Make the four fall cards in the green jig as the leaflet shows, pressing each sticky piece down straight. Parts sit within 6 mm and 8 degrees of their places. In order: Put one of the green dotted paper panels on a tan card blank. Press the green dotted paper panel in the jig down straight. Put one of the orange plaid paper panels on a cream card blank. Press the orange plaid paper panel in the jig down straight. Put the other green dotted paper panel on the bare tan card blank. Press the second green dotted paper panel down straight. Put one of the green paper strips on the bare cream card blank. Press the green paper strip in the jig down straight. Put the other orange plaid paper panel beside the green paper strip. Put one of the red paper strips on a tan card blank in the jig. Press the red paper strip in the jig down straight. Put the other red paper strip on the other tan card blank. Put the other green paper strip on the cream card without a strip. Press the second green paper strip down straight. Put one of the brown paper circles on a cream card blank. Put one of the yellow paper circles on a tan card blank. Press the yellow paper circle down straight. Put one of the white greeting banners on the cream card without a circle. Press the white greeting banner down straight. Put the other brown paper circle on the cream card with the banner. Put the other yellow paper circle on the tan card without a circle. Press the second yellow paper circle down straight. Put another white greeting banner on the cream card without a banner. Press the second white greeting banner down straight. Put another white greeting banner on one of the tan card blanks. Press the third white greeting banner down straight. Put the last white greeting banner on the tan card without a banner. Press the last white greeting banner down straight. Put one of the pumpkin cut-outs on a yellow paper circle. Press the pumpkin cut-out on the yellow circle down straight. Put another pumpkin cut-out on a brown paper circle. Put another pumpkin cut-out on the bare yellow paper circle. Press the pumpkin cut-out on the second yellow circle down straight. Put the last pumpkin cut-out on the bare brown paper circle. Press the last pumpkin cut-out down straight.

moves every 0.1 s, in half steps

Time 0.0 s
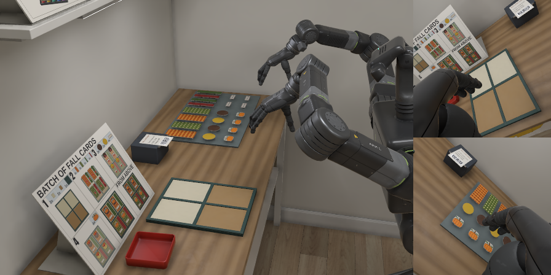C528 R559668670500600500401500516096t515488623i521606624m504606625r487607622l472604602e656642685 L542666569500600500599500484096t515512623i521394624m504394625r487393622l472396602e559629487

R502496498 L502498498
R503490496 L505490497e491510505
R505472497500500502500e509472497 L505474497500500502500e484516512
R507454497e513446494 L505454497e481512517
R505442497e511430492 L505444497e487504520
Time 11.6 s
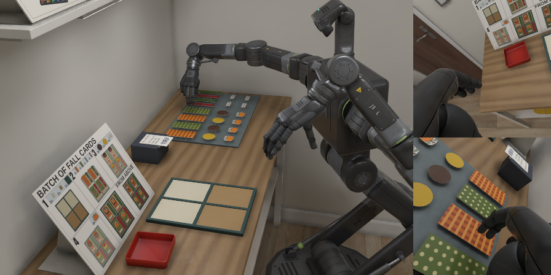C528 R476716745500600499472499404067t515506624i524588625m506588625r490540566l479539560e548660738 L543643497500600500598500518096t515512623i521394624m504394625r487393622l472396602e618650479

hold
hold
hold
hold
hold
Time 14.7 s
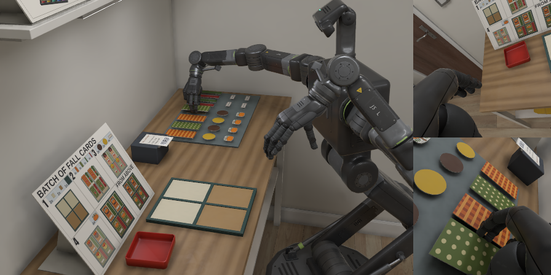C528 R479726747500600500473500404054t514511624i524579625m506580625r490540561l479540555e548664737 L543643497500600500598500518096t515512623i521394624m504394625r487393622l472396602e618650479

R495464443
R490474418i499493500r500501497l500501498e532478519
R487480397
R485480386
R485482382t502512499r500501499l500501499
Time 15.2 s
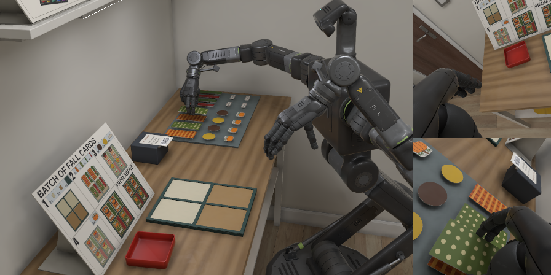C528 R476719724500600500473500404054t514511624i524579626m506580625r490541557l478541552e554660741 L543643497500600500598500518096t515512623i521394624m504394625r487393622l472396602e618650479

R488482381
R492484381
R494484382r499501499l500501499e487490492
R498486382e481490489
R502490383e478494487
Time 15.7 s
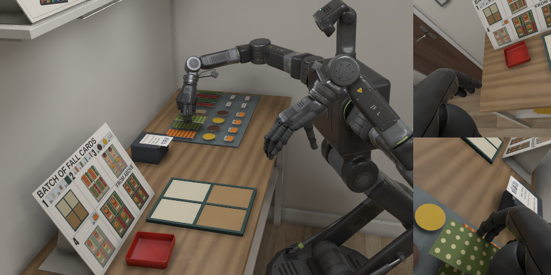C528 R474716695500600500473500404054t515511624i524579626m506580625r490542556l478542551e551659740 L543643497500600500598500518096t515512623i521394624m504394625r487393622l472396602e618650479

R506494382e476496484
R510494380e472494482
R514494383e471494479
R518498381e465496475
R518496383e460494468
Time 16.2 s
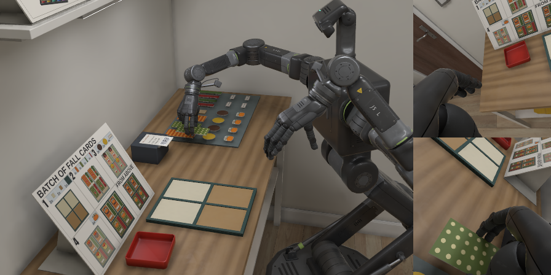C528 R477715665500600500473500404054t515511624i524579626m506580625r490542556l478542551e544657735 L543643497500600500598500518096t515512623i521394624m504394625r487393622l472396602e617650479

R520498384e457492463
R519498386e456492459
R522500384e454492455
R524498384498500502500t500512499m500495500r500501500e453488448
R528502385
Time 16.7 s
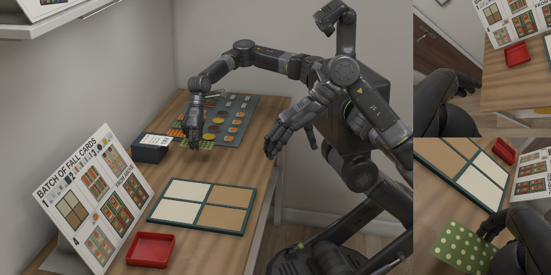C528 R482715636500600499473499404054t515511624i524579626m506580625r490542556l478542551e533655724 L543644497500600500598500518096t515512623i521394624m504394625r487393622l472396602e618650479

R531502387
R533500386
R535500388e454484426
R537502388e456482418
R539504391e460482415
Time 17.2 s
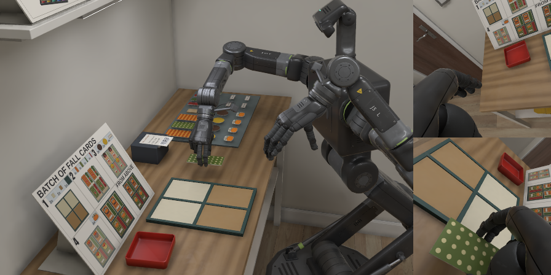C528 R491716608500600500473500404054t515511624i524579626m506580626r490543556l478542551e521652706 L543644497500600500598500518096t515512623i521394624m504394625r487393622l472396602e617650479

R542504393
R544502393
R548504394
R548504398e480494404
R549504400
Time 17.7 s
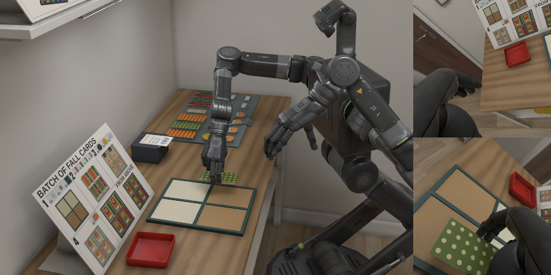C528 R502718581500600499473499404054t515511624i524579626m506580626r490543556l478542551e514650684 L543644497500600500598500518096t515512623i521394624m504394625r487393622l472396602e617650479

R543502415
R534504438
R520500465
R508498485
hold
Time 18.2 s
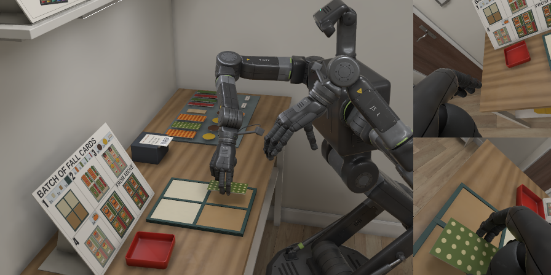C528 R507718569500600499473499404054t515511624i524579626m506580626r490543556l478542551e513651670 L543644497500600500598500518096t515512623i521394624m504394625r487393622l472396602e617650479

hold
hold
R502498502
hold
R501498504
R503498507
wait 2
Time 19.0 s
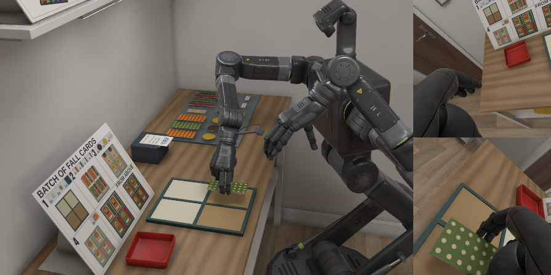C528 R508719570500600499473499404054t515511624i524579626m506580626r490543556l478542551e513651671 L543644497500600500598500518096t515512623i521394624m504394625r487393622l472396602e617650479

hold
R504520501
R508540501500502500500e498520486
R508550501e498524488
R504540501t501509499i500494499m500496499
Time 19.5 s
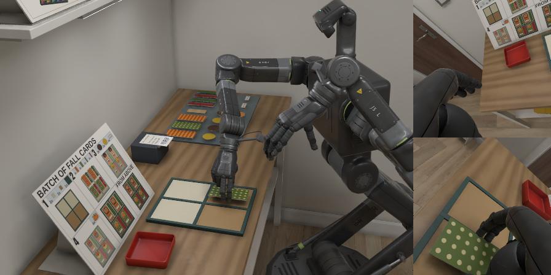C528 R509725570500600499472499404054t515511624i524579626m506580626r490543556l478542551e513654669 L543644497500600500598500518096t515512623i521394624m504394625r487393622l472396602e617650479

R502524502t500503500i500498500m500499500
Rt500499500i500501500m500501500
Rt500499500i500502500m500502500
Rt500499500i500502500m500502500
Rt500498500i500503500m500503500
Rt500496500i500506500m500505500r500499501l500499501
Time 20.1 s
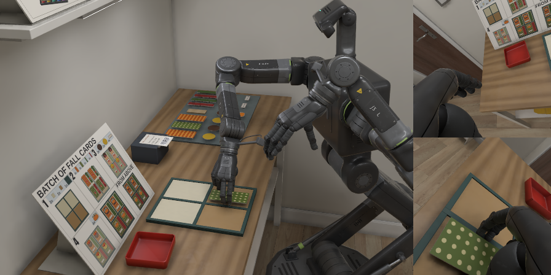C528 R509728570500600499472499404058t515509624i524582626m506583626r490543556l478542551e512656669 L543644497500600500598500518096t515512623i521394624m504394625r487393622l472396602e617650479

Rt500497500r500498504l501498504
Rt500499500r500499504l500499503
Ri500501500r500499507l501498505
Rl500500503
Rr500499505l500500503
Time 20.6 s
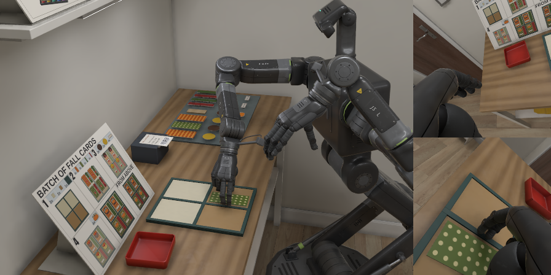C528 R509728570500600499472499404065t515507624i524587626m506587626r490541563l478540556e512656669 L543644497500600500598500518096t515512623i521394624m504394625r487393622l472396602e617650479

Rr500500502l500500502
Rr500500502
hold
Rl501500501
R503494509502500500500
R507486519504500499500
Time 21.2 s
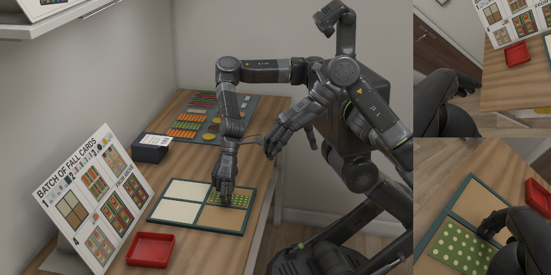C528 R509728571500600500472500404065t515507624i524587626m506587626r490540566l479540559e512656669 L543644497500600500598500518096t515512623i521394624m504394625r487393622l472396602e617650479

R511484536507500497500l500499501
R516490553510500498500
R517502551510500498500
R510512530
R502516510502500498500
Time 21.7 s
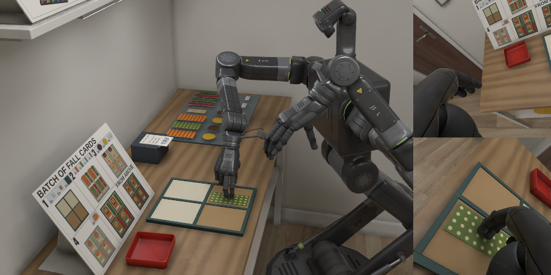C528 R512728580501600506472506404065t515507624i524587626m506587625r490540566l478539560e513653675 L543644497500600500598500517096t515512623i521394624m504394625r487393622l472396602e617650479

hold
hold
hold
R499482506e502478500
R496460514i499500499e503470507
R484450536e507466535
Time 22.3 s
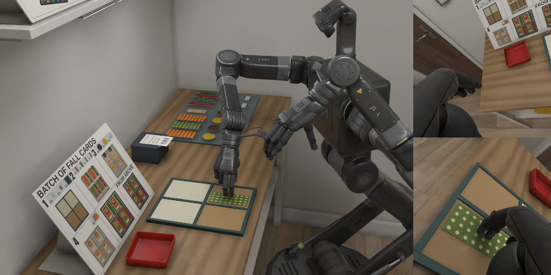C528 R511725581502600506472506404065t515507624i524587626m506587626r490540566l478539560e513651676 L543644497500600500598500518096t515512623i521394624m504394625r487393622l472396602e617650479

R474462565e511478564
R462470589e517484588
R458478603498500500500i501500501e524494599
R455482609e529498600
R455484609e536500598
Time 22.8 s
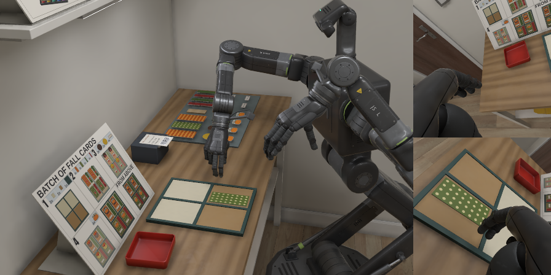C528 R503718598502600505472506404065t515507624i524587625m506587626r490540566l478539560e518648697 L543644497500600500598500518096t515512623i521394624m504394625r487393622l472396602e617650479

R457486609500500500500e541502593
R461486611498500502500e545508588
R463490614e550514586
R465492614e553514581
R467496614500500500500e552516571
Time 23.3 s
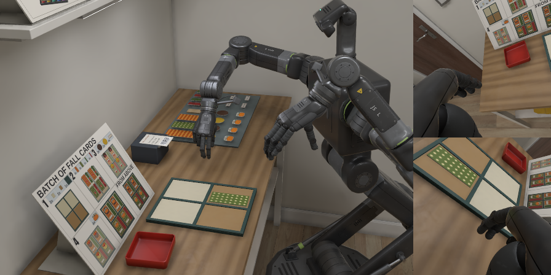C528 R492715628501600504472504404065t515507624i524587626m506587626r490540566l478539560e529650719 L543644497500600500598500518096t515512623i521394624m504394625r487393622l472396602e618650479

R469496615e553516565
R471498615500500500500e554516559
R472498615498500500500e551514550
R472498615
R474500617
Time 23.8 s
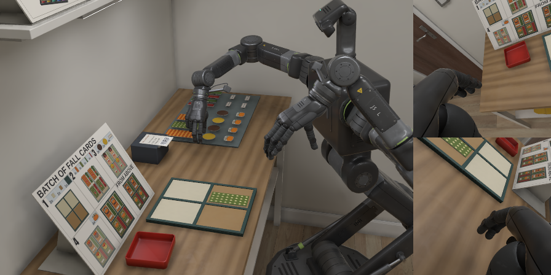C528 R485715657501600502472503404065t515507624i524587626m506587626r490540566l478539560e542654733 L543644497500600500598500518096t515512623i521394624m504394625r487393622l472396602e617650479

R474498615500500500500
R476500616
R478500616498500502500
R481500614e528502518
R483500615e522500513
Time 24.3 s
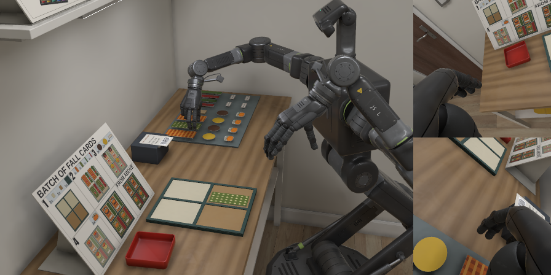C528 R479715682500600501472501404065t515507624i524587626m506587626r490540566l478539560e552657740 L543643497500600500598500518096t515512623i521394624m504394625r487393622l472396602e617650478

R485500615500500500500e519500511
R487502615e509504505
R486502617500500500500e504506503
R488500618498500500500e498504498
R491504616e493506493
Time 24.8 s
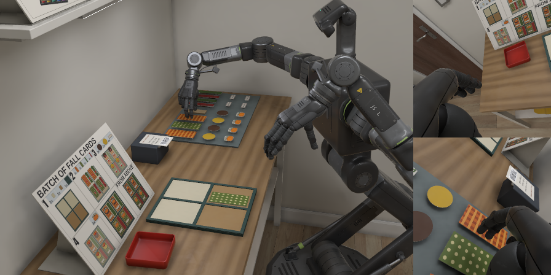C528 R475716714500600500472500404065t515507624i524587626m506587626r490540566l478539560e554658741 L543644497500600500598500518096t515512623i521394624m504394625r487393622l472396602e617650479

R492500596e487502490
R495502572500500500500
R498500540
hold
hold
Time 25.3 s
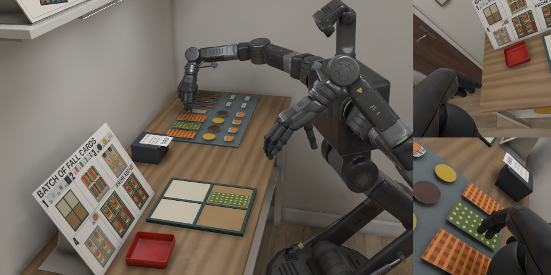C528 R474716730500600499472499404065t515507624i524587626m506587626r490540566l478539560e551658740 L543643497500600500598500518096t515512623i521394624m504394625r487393622l472396602e618650479

hold
hold
hold
R498498498
hold
hold
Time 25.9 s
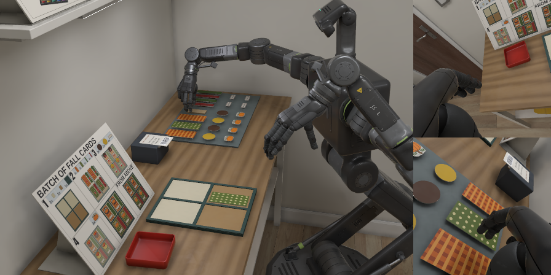C528 R474716729500600499472499404065t515507624i524587626m506587626r490540566l478539560e551658739 L543643497500600500598500518096t515512623i521394624m504394625r487393622l472396602e617650479

hold
R500518498
R500538498
R502554498500498500500
R500556498
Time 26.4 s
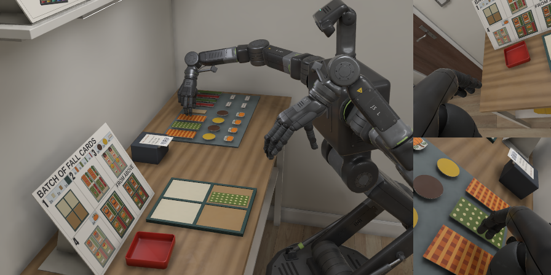C528 R474723729500600499472499404065t515507624i524587626m506587626r490540566l478539560e550660739 L543643497500600500598500518096t515512623i521394624m504394625r487393622l472396602e618650479

R500548498
R500534498
R502516498
hold
R502502500
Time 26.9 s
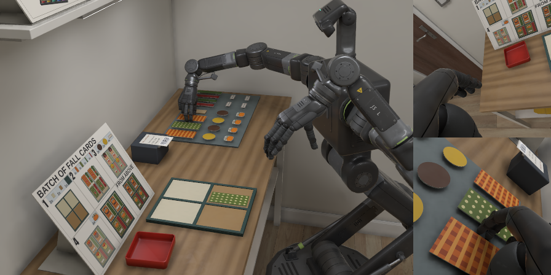C528 R474730729500600499472499404065t514506624i524587626m506587625r490540566l478539560e549663738 L543643497500600500598500518096t515512623i521394624m504394625r487393622l472396602e617650479

Rt501503500i500498500m500497500
Rt501509500i500493500m500492500
Rt501512500i500489500m500488500
Rt501512500i500489500m500488500
Rt500502500i499500500m500497500
Rt501505500i499499499m500500499r500500499l501500499
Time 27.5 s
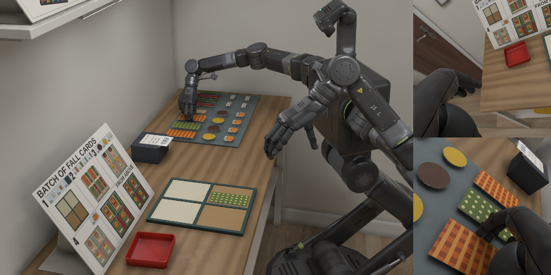C528 R474730729499600499473499404055t515509624i524579626m506579626r490540566l478539560e549663738 L543643497500600500598500518096t515512623i521394624m504394625r487393622l472396602e618650479

Rt501510499i499497499m500498499r500500497l501500498
Rt501513499i500494499m500496499l501500497
Rr500500497
Rt501513499i500493499m500494499r500500497l501500497
Rr500500497
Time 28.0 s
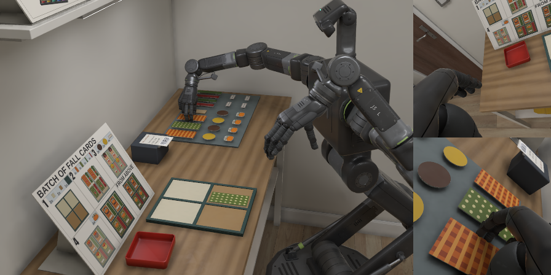C528 R474730729500600499472499404054t515510624i524579625m506580625r490540563l479539556e549663738 L543643497500600500598500518096t515512623i521394624m504394625r487393622l472396602e618650479

Rr500500497l501501498
Ri499494500r500500497l500500498
hold
R500490498r500501497l500500498
R501472496
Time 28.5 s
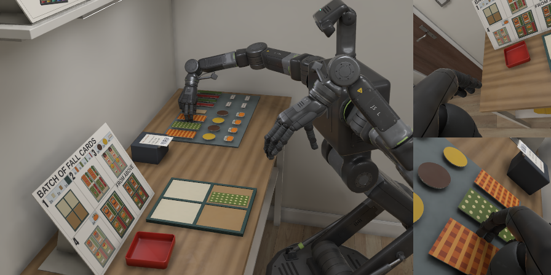C528 R474729729500600499473499404054t515511624i524579626m507579625r490540558l479539553e549663738 L543643497500600500598500518096t515512623i521394624m504394625r487393622l472396602e618650479

R500454486
R501448466t501513499r500501499l500501499
R499450439e515476508
R499456415e509478507
R499458397r499501499l500501499e506480503
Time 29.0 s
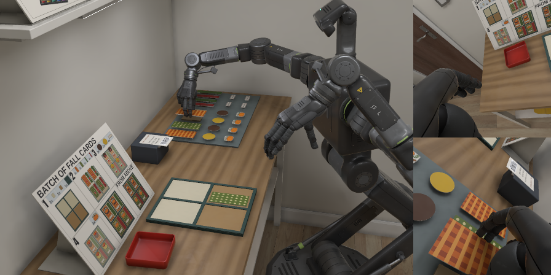C528 R473718716500600499473499404054t515511624i524579626m507579625r490542557l478541552e552658740 L543644497500600500598500518096t515512623i521394624m504394625r487393622l472396602e618650479

R501460387
R499458385
R499468385
R498470382
R498474382e469484479
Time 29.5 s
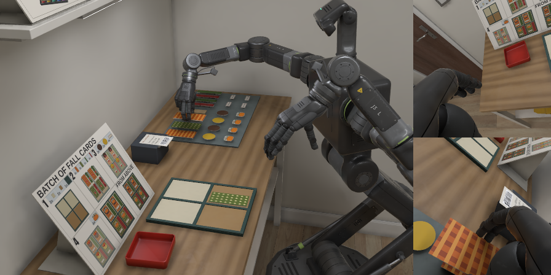C528 R473710687500600499472499404054t515511624i524579626m507579625r490542556l478541551e549656738 L543644497500600500598500518096t515512623i521394624m504394625r487393622l472396602e618650479

R500482379e463482474
R500486381e456484467
R500492383e455488463
R500494383e454488459
R500498381e451490452
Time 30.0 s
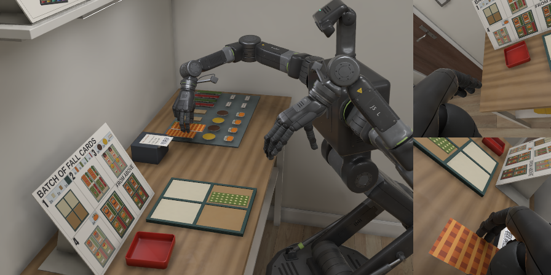C528 R473708657500600499472499404054t515511624i524579626m507579625r490542556l478541551e539652730 L543644497500600500598500518096t515512623i521394624m504394625r487393622l472396602e617650479

R500500381e444490441
R498502380e447490437
R500506383e448490431
R500508381e449494425
R500510383e451494420
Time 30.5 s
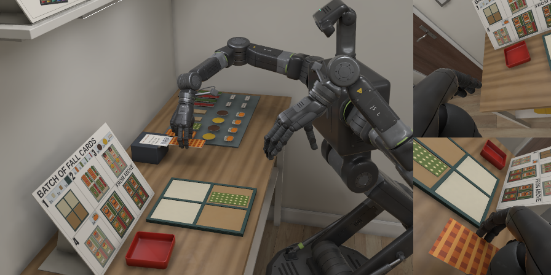C528 R472709630500600499473499404054t515511624i524579626m507579625r490542556l478541551e526650714 L543644497500600500598500518096t515512623i521394624m504394625r487393622l472396602e618650479

R500514383e454496414
R499516385e459500411
R499518385e464502406
R501520387e468506402
R501522387e473510397
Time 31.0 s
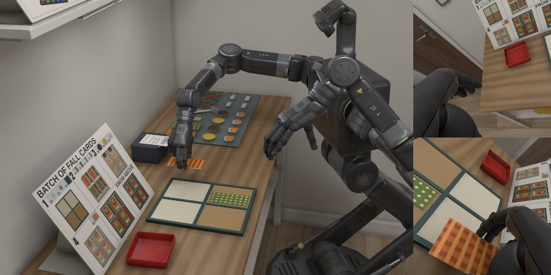C528 R472714598500600499473500404054t515511624i524579626m507579625r490542556l478541551e516650691 L543644497500600500598500518096t515512623i521394624m504394625r487393622l472396602e618650479

R500526393e480520402
R500520409e487516411
R500516431e494512432
R500508460
R500504484
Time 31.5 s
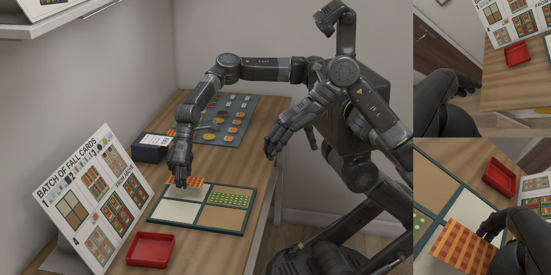C528 R472719580500600500473500404054t515511624i524579626m507579625r490542556l478541551e513653671 L543644497500600500598500518096t515512623i521394624m504394625r487393622l472396602e617650479

hold
hold
hold
hold
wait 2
R503496505
